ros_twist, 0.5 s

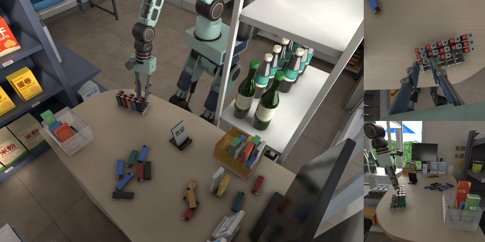R 519 69 86, 24 10 -97, 43 -90 1, 29. Base. Camera 923 775 866, -43 -47 -77, -74 67 0

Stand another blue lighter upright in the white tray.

twist: {linear: {x: 0.001, y: 0.002, z: 0.051}, angular: {x: 0.02, y: -0.02, z: 0.04}}
gripper: {position: 0.029}
cmd_vel: {linear: {x: 0.000, y: 0.000}, angular: {z: 0.000}}
